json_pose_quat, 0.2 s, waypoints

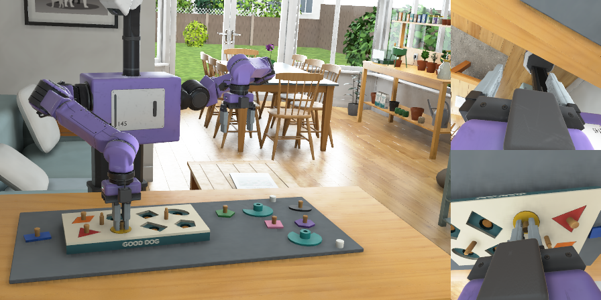R 637 -231 60, 0 0 -100, -7 -100 0, 13. L 350 280 229, 0 0 -100, 0 -100 0, 94. Base. Camera 1970 -671 658, -84 47 -26, 48 88 5
{"right": {"position": [0.637, -0.231, 0.060], "rotation": [0.001, 0.999, -0.033, -0.001], "gripper": 0.013}, "left": {"position": [0.350, 0.280, 0.229], "rotation": [0.000, 1.000, 0.000, 0.000], "gripper": 0.094}, "base": [0.000, 0.000, 0.000]}

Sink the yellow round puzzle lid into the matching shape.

{"right": {"position": [0.637, -0.231, 0.057], "gripper": 0.000}}
